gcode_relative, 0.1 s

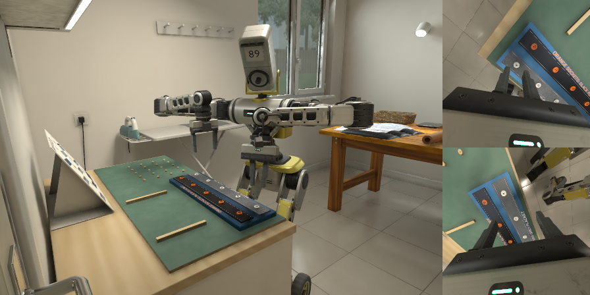R 315 -126 962, 0 0 -100, -88 48 0, 80. L 447 205 917, 20 4 -98, 20 -98 0, 27. Base. Camera 1158 608 1245, -77 -59 -25, -60 80 -4

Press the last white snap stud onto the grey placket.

T2 G91 G1 X-8.6 Y6.4 Z12.3 A-0.8 B2.8 C0.0 S66.7
